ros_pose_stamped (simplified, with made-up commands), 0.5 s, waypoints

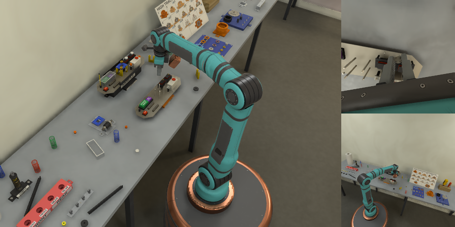R 437 -362 942, 0 0 -100, 8 -100 0, 16. Camera 201 1031 2125, 8 -68 -73, -98 -17 6
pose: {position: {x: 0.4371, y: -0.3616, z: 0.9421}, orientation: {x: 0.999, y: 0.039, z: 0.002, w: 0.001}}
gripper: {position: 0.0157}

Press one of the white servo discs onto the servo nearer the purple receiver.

pose: {position: {x: 0.4072, y: -0.3304, z: 0.9501}, orientation: {x: 0.999, y: -0.050, z: -0.001, w: -0.002}}
gripper: {position: 0.0001}
